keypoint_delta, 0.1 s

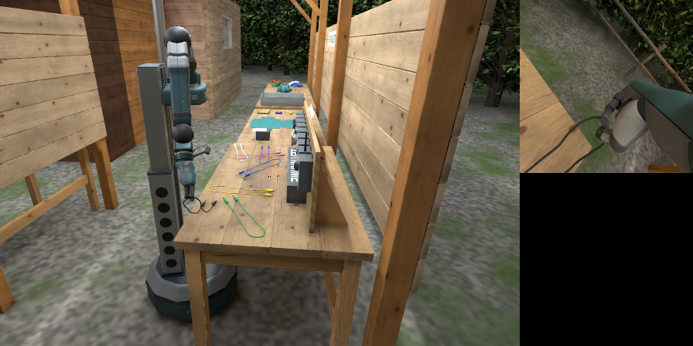R -238 509 941, 0 100 2, 17 2 -98, 0, tips 17 36 107, 20 49 108, 7 45 63. Base. Camera 1509, 0 39 92, 100 -1 0

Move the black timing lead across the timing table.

R501539475500500503501500494t501514492i502488491m500499501 B500500500
